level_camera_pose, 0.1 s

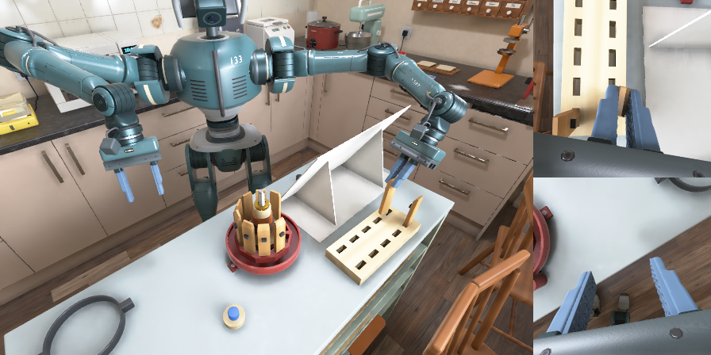R -289 413 468, 11 95 -29, -94 0 -35, 55. L 320 456 545, -45 86 -24, -46 0 89, 9. Base. Camera 617, -1 63 78, 100 2 0
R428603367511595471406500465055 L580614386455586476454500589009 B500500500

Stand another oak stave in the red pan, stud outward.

L569611380450586493485500599000
